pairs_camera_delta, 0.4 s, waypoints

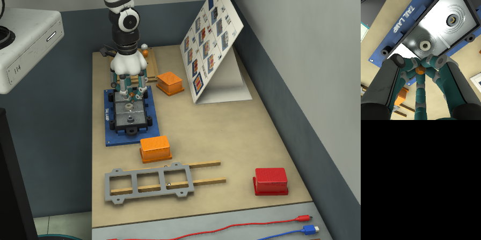R -148 -76 1554, 3 82 57, 100 -1 -3, 14, tips 0 -15 146, 14 -4 146, 9 12 146, -9 12 146, -14 -5 146. Base. Camera 901, -3 -82 -57

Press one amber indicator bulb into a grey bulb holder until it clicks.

position x=-3 y=+43 z=-28 rotation rx=-0.2 ry=+2.3 rz=+1.1 grip=-14 thumb thumb_x=+0 thumb_y=+11 thumb_z=-6 index index_x=-16 index_y=+5 index_z=-10 middle middle_x=-10 middle_y=-14 middle_z=-10 ring ring_x=+10 ring_y=-13 ring_z=-9 little little_x=+16 little_y=+5 little_z=-10 | base forward=+0 left=+0 turn_left=+0.0
